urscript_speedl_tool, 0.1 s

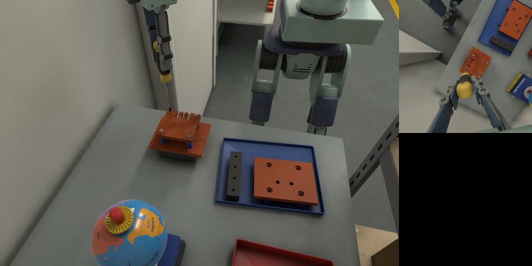R -95 321 515, -1 100 0, 51 0 -86, 31. Base. Camera 589, -2 75 66, 100 3 0

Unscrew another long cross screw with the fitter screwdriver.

speedl(in_tool([0.000, 0.000, 0.013, -0.01, -0.01, -0.96]), a=5)
rq_move(215)
set_base([0.000, 0.000, 0.00])
